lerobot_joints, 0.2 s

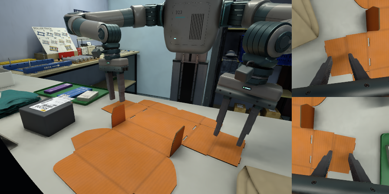R joints 79 46 -92 116 -101 78 -96, 539 -198 44, 3 10 -99, -23 -97 -11, 50. L joints 80 42 -90 92 87 -80 37, 642 235 45, -2 -10 -99, -23 -97 10, 50. Torso joints 691. Base. Camera 1093 171 311, -86 -36 -37, -40 92 2
{"right_j1.pos": 79.1, "right_j2.pos": 46.4, "right_j3.pos": -92.3, "right_j4.pos": 115.9, "right_j5.pos": -101.3, "right_j6.pos": 78.0, "right_j7.pos": -96.4, "right_grip.pos": 39, "left_j1.pos": 79.7, "left_j2.pos": 41.6, "left_j3.pos": -89.8, "left_j4.pos": 92.1, "left_j5.pos": 86.5, "left_j6.pos": -79.9, "left_j7.pos": 36.6, "left_grip.pos": 39, "t1.pos": 691.4, "forward.pos": 0.0, "left.pos": 0.0, "turn_left.pos": 0.0}

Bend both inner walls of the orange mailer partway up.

{"right_j1.pos": 77.7, "right_j2.pos": 49.2, "right_j3.pos": -93.1, "right_j4.pos": 117.6, "right_j5.pos": -102.7, "right_j6.pos": 77.2, "right_j7.pos": -97.2, "right_grip.pos": 39, "left_j1.pos": 78.5, "left_j2.pos": 43.8, "left_j3.pos": -89.8, "left_j4.pos": 91.7, "left_j5.pos": 86.1, "left_j6.pos": -79.2, "left_j7.pos": 34.1, "left_grip.pos": 39, "t1.pos": 691.5, "forward.pos": -0.2, "left.pos": 0.1, "turn_left.pos": 0.0}
